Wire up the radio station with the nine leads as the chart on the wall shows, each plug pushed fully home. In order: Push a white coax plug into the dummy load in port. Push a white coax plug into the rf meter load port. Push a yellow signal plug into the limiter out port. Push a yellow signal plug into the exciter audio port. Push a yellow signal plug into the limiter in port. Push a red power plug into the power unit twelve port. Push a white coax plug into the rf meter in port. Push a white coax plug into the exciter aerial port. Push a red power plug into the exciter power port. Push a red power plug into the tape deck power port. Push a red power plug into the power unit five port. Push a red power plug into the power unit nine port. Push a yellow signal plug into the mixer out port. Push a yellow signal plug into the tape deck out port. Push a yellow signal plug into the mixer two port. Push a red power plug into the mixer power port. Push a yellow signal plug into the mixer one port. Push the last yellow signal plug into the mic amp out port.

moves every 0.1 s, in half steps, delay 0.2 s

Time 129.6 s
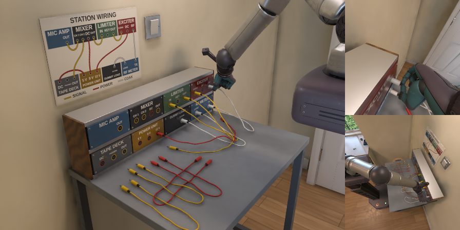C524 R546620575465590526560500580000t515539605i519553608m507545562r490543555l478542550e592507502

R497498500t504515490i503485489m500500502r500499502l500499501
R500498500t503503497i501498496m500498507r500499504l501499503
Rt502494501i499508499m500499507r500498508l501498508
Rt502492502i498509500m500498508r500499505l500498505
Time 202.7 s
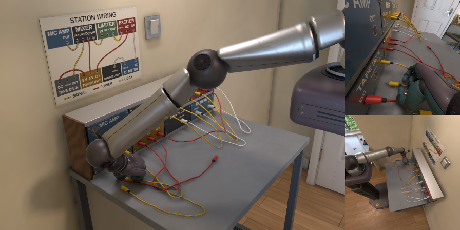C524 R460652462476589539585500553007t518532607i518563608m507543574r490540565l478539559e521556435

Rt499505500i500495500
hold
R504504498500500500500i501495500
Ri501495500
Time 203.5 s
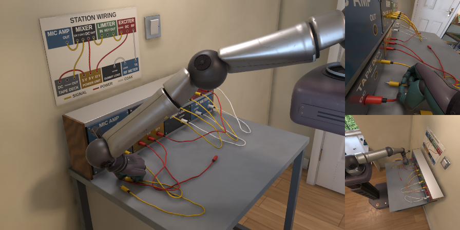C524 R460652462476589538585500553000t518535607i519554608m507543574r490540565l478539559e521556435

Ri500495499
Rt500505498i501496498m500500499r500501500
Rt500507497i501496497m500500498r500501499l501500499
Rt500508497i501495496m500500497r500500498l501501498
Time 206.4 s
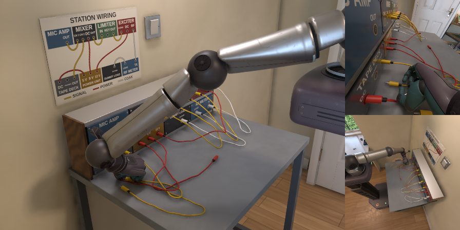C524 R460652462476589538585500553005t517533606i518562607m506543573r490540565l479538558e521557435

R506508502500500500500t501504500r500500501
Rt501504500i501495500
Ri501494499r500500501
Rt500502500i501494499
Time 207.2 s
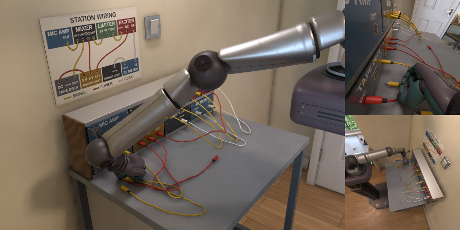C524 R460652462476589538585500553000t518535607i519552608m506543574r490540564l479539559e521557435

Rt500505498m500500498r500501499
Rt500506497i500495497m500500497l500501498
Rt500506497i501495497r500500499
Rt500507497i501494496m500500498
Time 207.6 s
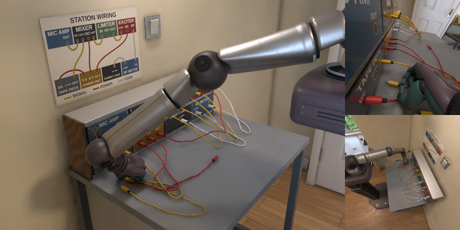C524 R460652462476589538585500553000t518536606i519552608m506543573r490541563l478539558e521557435

Rm500500498r500500499l501500499
Rt500508497i501493496
Rt501509496i502492495r500500499l500500499
hold
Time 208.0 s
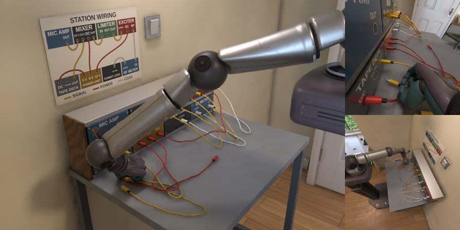C524 R460653462476589538585500553000t518536606i519552608m506543570r490541562l479540557e521557435

Rt501510495i502491494m500500499l500500499
R503502500
R503484500t501511494i502490493m500500498r500500499l501501499
R503462500
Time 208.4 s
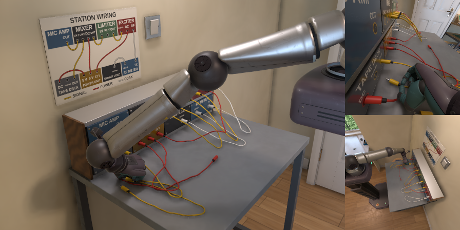C524 R460653462476589538585500553000t518536606i519551608m506543569r490541561l478540556e521557435

R506430502498496499500t501513494i502489493r500501499l500500499
R511404509497492497500t501513493m500501498r500501498l500500498
R529396527492488494500t501514493i502487492m500501498r500501498
R555400550491484492500t502514492i503486491m500501497r500501498l500501498
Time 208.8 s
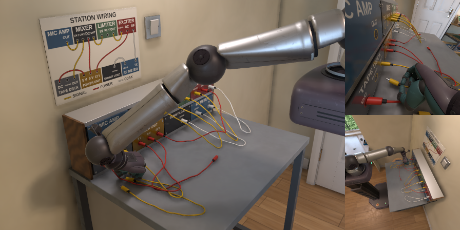C524 R460644462476590537584500555000t518537607i519552608m506544567r490542560l478540554e520547441

R577412571489482491500t502515491i503486490
R590422582489480491500t502516490i503485489
R593428585489480491500t502517490
R595432586489480491500t502518489i504484488m500500501
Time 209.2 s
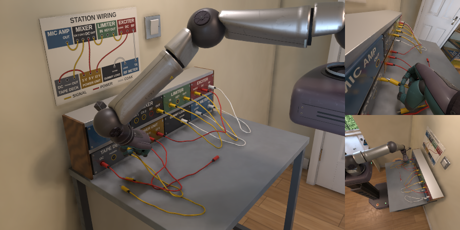C524 R468631470476592531579500562000t518537607i519551608m506545564r490543558l478541552e526526459

R586440584491482489500
R574450579491484489500t502519488i504483487
R544474569492488494500
R511498554t502520487i504482486m500500499r499500499
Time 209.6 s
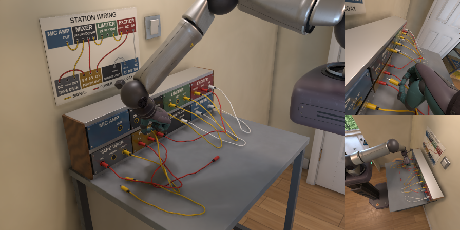C524 R483620484478595523571500570000t518537607i519551609m506545565r490543558l478541552e538511473

R494510535498498499500t502517489i504485488m500500498l500500499
Rt501512493i502488492m500501497r500501498l500501498
Ri502489492
Rm500500499
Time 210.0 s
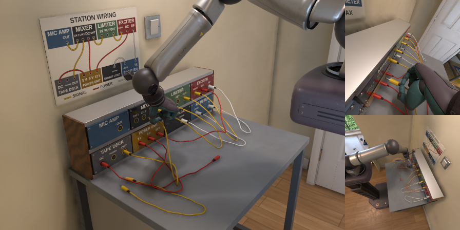C524 R485619493479596520568500573000t518537607i519551609m507545563r490543557l478542551e541510476

hold
hold
R502502501498496499500
R500506503495494496500
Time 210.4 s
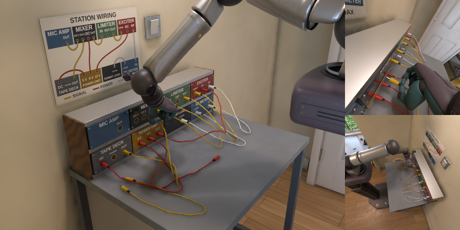C524 R485619493479596520568500573000t518537607i520551608m507545562r490543556l478542550e541511476

R500506503494492495500
R500506503494494495500
hold
R502502501498498499500
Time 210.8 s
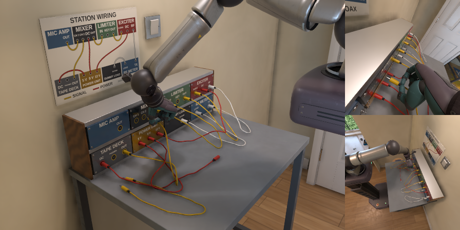C524 R485621493481597516566500575000t518537607i520551608m507545562r490543556l478542550e541511476

hold
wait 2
R500498503
R499496504
R496496505
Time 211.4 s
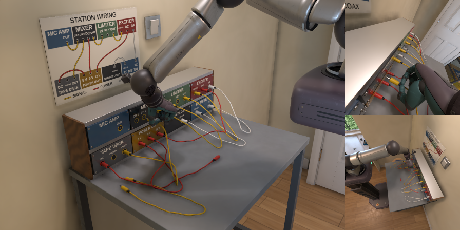C524 R484621493482597516565500576000t518537607i520551608m507545562r490543556l478542550e541512476

R495498506
R495498506
R496498507
R498496506
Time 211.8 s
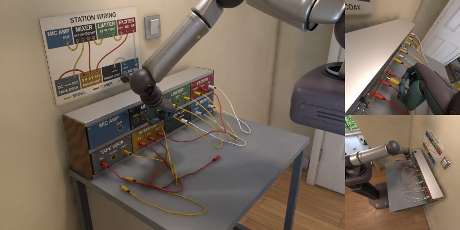C524 R483621494482597516565500576000t518537607i520551608m507545562r490543556l478542550e540512476

R499494504
R500492503
R500490503
R499492504
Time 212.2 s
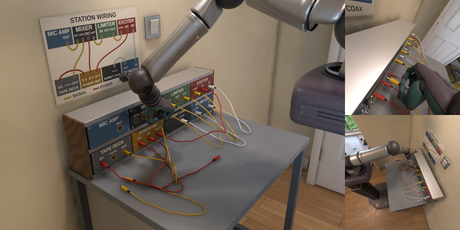C524 R483621495482597516565500576000t518537607i520551608m507545562r490543556l478542550e540512476

R496494505
Rt501513493i502489492
Rt501515491i502487490
Rt502517490i503485489
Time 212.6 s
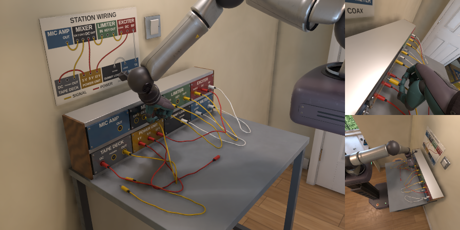C524 R482620495482597516565500576000t518537607i520551608m507545562r490543556l478542550e540512476

Rt503519488i504483487
Rt503521486i504482485
Rt503522484i505480483
R498498506t503523483i505479482
R494498508
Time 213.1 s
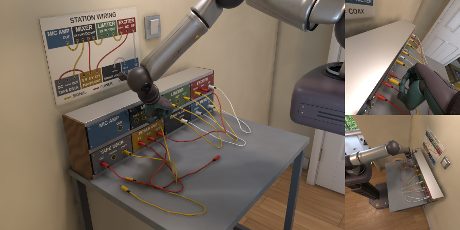C524 R482620495482597516565500576000t517538607i519551608m507545562r490543556l478542550e540512476

R488496511
R487496512
R487496512
R486494514
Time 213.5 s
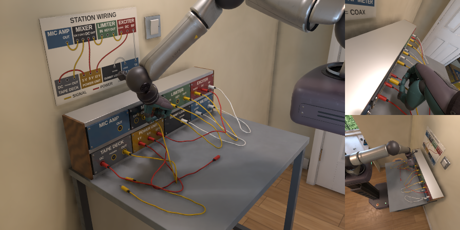C524 R481620495482597515565500576000t517538607i519551608m507545562r490543556l478542550e540513476

R483494517
R482494518
R482494518
R483494517
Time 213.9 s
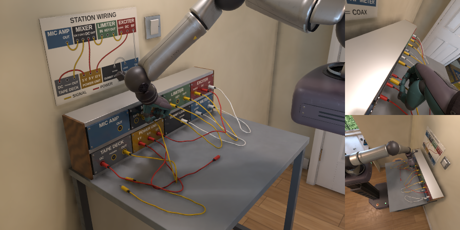C524 R480620496482597515565500576000t515538607i519551608m507545562r490543556l478542550e539514476

hold
hold
hold
R495496506t505521485i505481484m500500501r500499501l501499501
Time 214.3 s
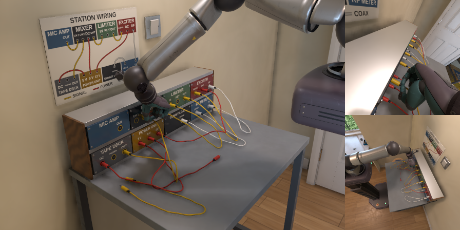C524 R479620497482597515565500576000t515538607i519551608m507545562r490543556l478542550e539514476

R500498503t504513492i503490492m500498504r500497503l500500503
Rt503498499i500506498m500497507r500497508l501498506
R500498503t502494501i499511500m500499510r500499505
Rt503492501i499511500r500500504l500499503
Rt501494501r500500502l500500502
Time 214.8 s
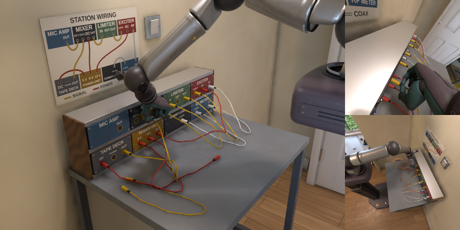C524 R479620497482597516565500576000t517536606i519556607m507542569r490540562l479540556e539514476

Rt500498499i499502500m500501502r500499503
R505494497r500500502l500500502
R511478493i500499500r500500502
R520460486t500501500
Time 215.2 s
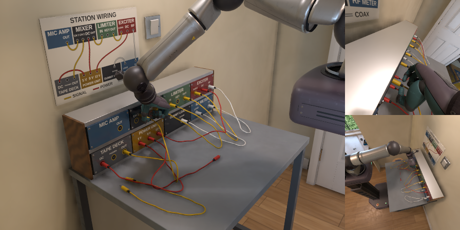C524 R479620497482597516565500576007t518531606i518563608m507544574r490540565l478540558e539514476

R538456474502508501500l501499501
R554466467502518501500
R562484464503530503500
R565496466505538504500
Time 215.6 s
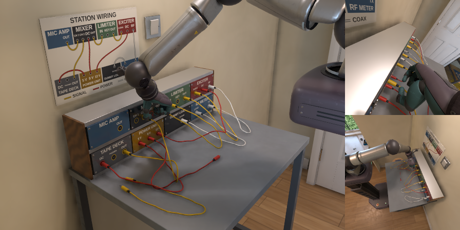C524 R484614494482597517568500573006t518532606i518562608m507544574r490540566l479539559e542507476

R566506469506544502500
R566508472506548502500
R565512474506548502500
R565512474506548502500
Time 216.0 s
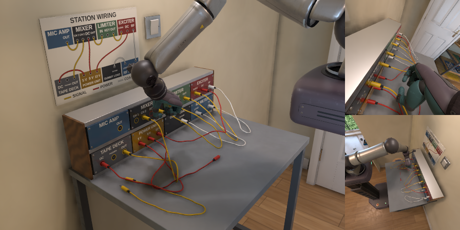C524 R493614489484596523581500559006t518532606i518562608m507544574r490540566l479539559e543506477

R565514474505548504500
R565516474505548504500
R565520474506548502500
R562522474507548501500
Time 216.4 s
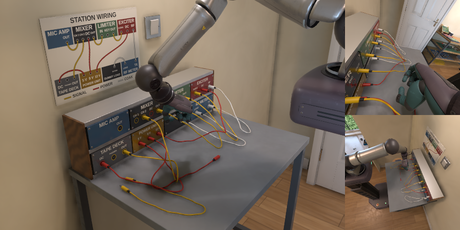C524 R505616485490595530595500531006t518532606i518562608m507544574r490540566l479539559e544507478

R560524475506548500500
R558524476506548500500
R558528476506548500500
R556530477506548500500
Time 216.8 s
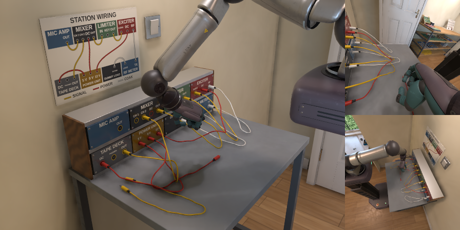C524 R513620481497594535600500508006t518532606i518562608m507544574r490540566l479539559e544510480

R552536479506548500500
R545540481506548500500
R537544484507548498500
R530548489507548498500
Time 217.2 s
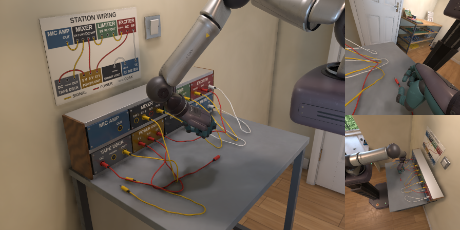C524 R522625478508592538598500481006t518532606i518562608m507544574r490540566l479539559e546515482

R523554491507546498500
R516558493505546497500
R510562495505546497500
R506560500505544497500
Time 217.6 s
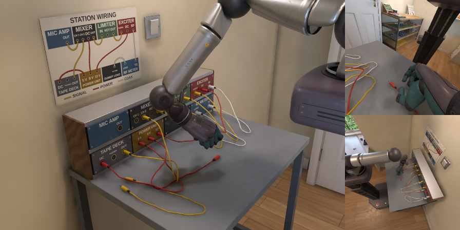C524 R528634476520590537588500452006t518532606i518562608m507544574r490540566l479539559e546523484

R502552501504536498500
R502538501503526500500
R502522501502516501500
hold
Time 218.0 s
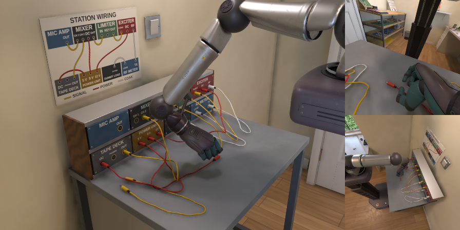C524 R528643475529589534576500436006t518532606i518562608m507544574r490540566l479539559e546533484

hold
R503500500500500500500
hold
hold
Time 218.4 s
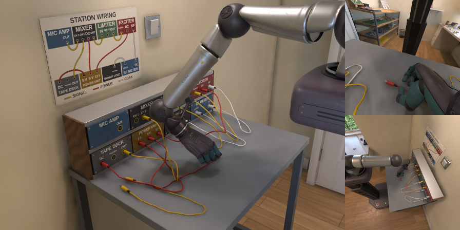C524 R528645475531589533573500432006t518532606i518562608m507544574r490540566l479539559e547534485

R513510506
R521522513500502500500
R524532515
R520536514
R512532508
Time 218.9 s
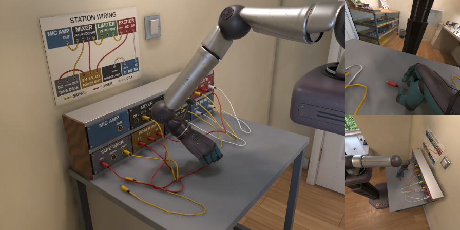C524 R531648477531589533573500431006t518532606i518562608m507544574r490540566l479539559e548536485

R507528504
hold
hold
hold
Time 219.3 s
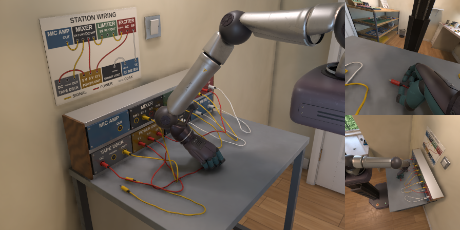C524 R532652478531589533573500431006t518532606i518562607m507544574r490540566l479539559e548540485

Rt499504500i500495500
hold
hold
Rt500502500i501496500
Ri501496500
